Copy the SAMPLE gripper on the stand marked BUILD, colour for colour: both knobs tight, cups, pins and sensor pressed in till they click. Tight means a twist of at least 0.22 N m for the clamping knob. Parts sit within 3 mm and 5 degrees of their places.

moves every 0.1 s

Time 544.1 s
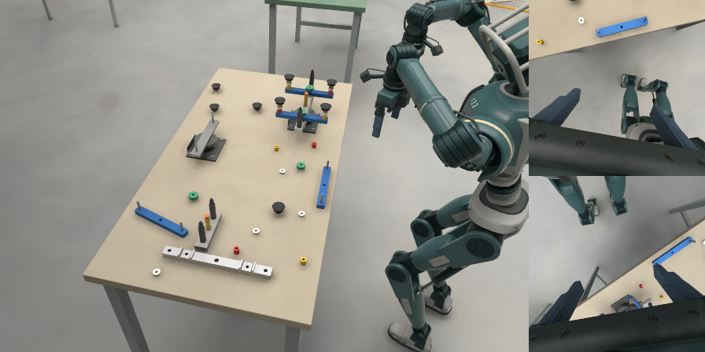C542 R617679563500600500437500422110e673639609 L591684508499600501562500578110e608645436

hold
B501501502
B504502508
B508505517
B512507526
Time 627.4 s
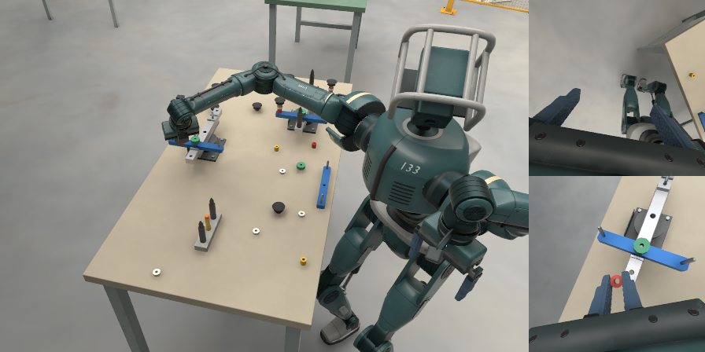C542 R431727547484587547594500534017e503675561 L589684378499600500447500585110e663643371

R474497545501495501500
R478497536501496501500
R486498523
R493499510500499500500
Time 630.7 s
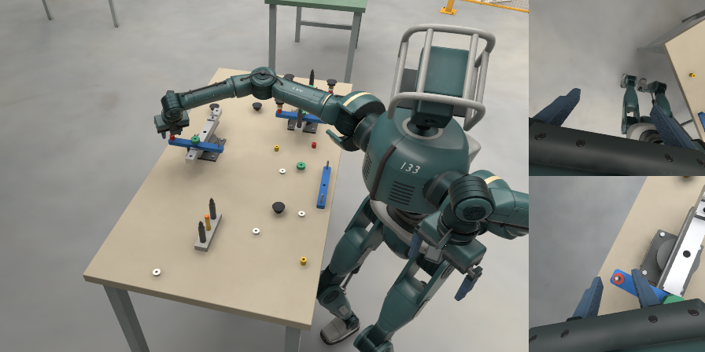C542 R419735567479587545591501541046e502680560 L589684379499600500447500585110e663643371

R501473475500491500500
R501486464500488500500
R500500455500485500500
R500509448500482499500
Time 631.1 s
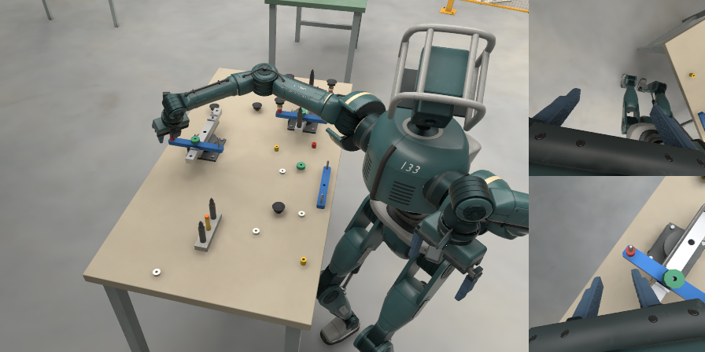C542 R419731551471587540582501558046e503677560 L589684379499600500447500585110e663643371

R501513445500481499500
R501514445500481500500e494498488
R501514445500481500500
R502513445500481500500
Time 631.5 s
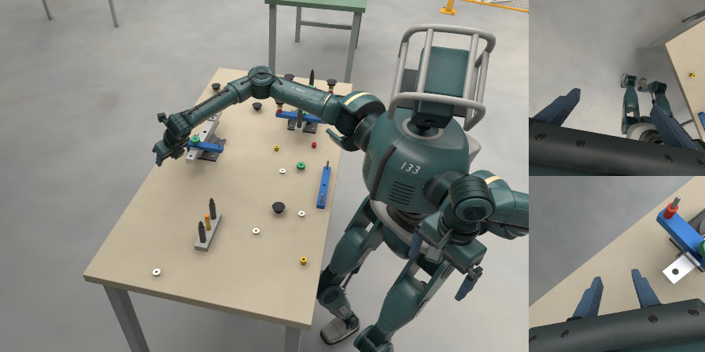C542 R419736531462587532565500576046e500676555 L589684379499600500447500585110e663643371

R502513445500481500500
R502513445500481500500
R502513444500481500500e491500476
R502514445499482500500
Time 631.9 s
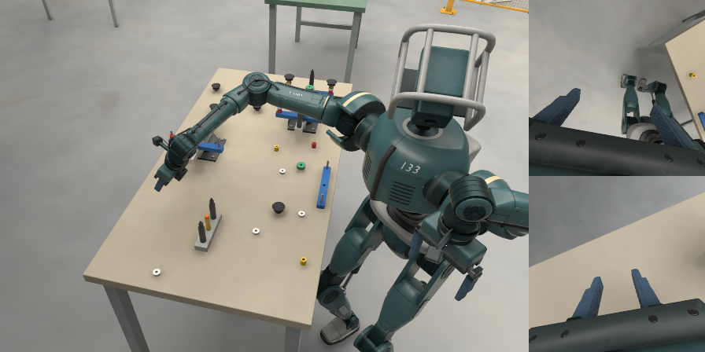C542 R420742504454587520539500592046e497677547 L589684379499600500447500585110e663643371

R502513445499482500500
R502514445500481500500
R502513444500481500500
R502513444499481500500
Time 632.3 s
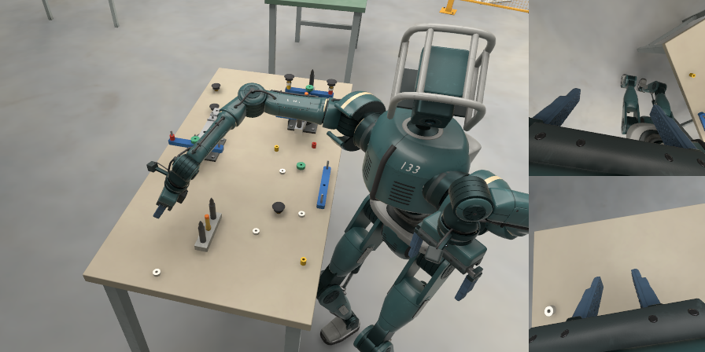C542 R421748481451587506512500599046e493680535 L589684379499600500447500585110e663643371

R503513445499481501500e495507468
R503513445500481501500e497506465
R503513444500481500500
R504513444500481500500
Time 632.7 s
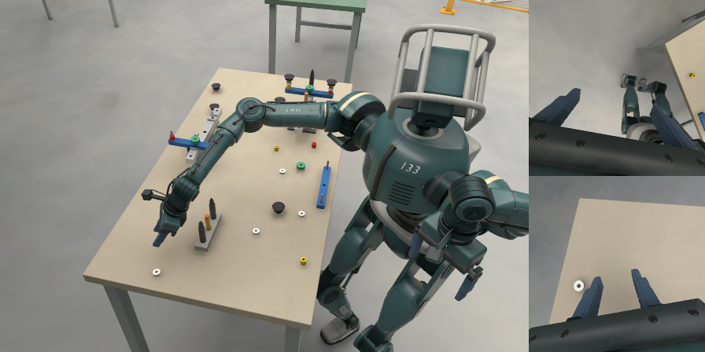C542 R422753457451587492484500599046e492684520 L589684378499600500447500585110e663643371

R504513445500481500500
R503511450499483501500
R503510459499487501500
R502506474500491500500
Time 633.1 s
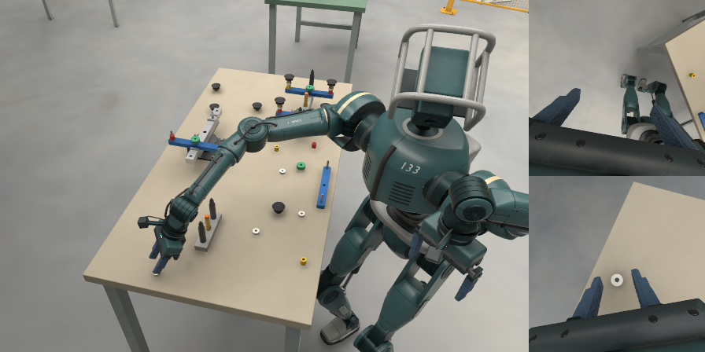C542 R423758437454587481463500593046e494691505 L589684378499600500447500585110e663643371

R500502488
hold
hold
R500500501
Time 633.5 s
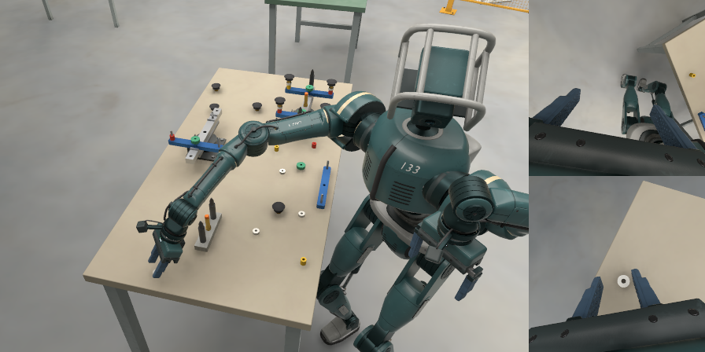C542 R423758436454587481461500592046e495692502 L589684379499600500447500585110e663643371

hold
hold
R499505503
R499510506
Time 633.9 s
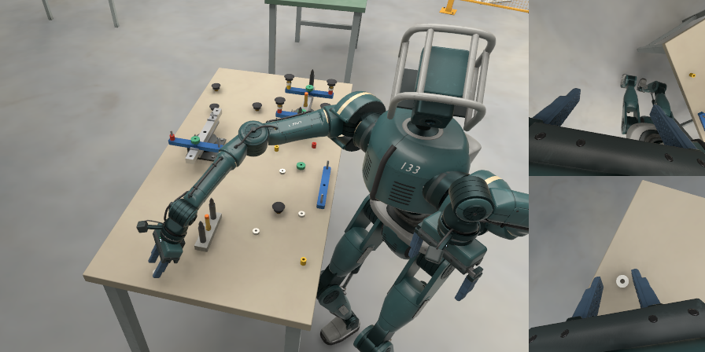C542 R423760437454587481461500592046e495692503 L589684378499600500447500585110e663643371

R499514506
R500514503
R500513501
R500508500
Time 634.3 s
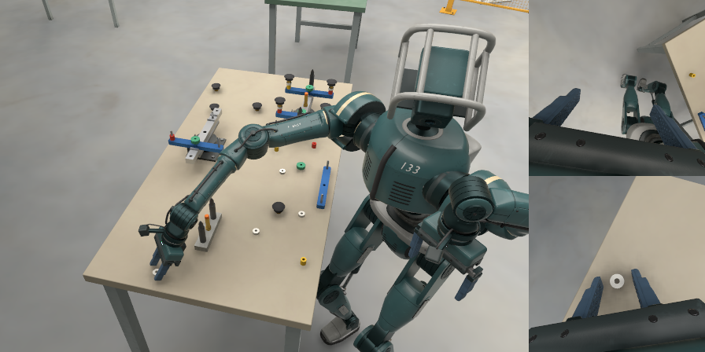C542 R423765438454587481461500592046e495696503 L589684379499600500447500585110e663643371

R500504500
hold
hold
hold
R500500500500500500460
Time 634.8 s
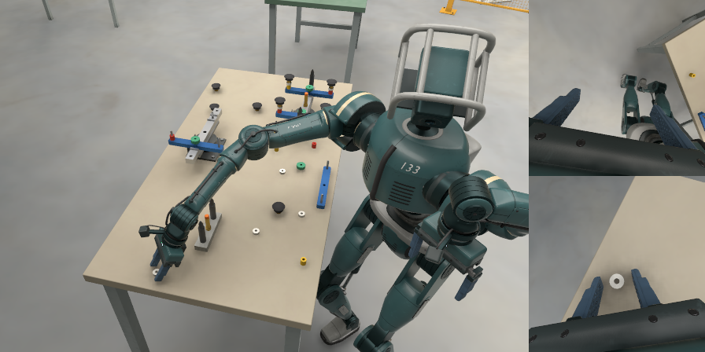C542 R423766438454587481461500592046e495696503 L589684379499600500447500585110e663643371

R500500500500500500460
R500500500500500500460
R500500500500500500466
hold
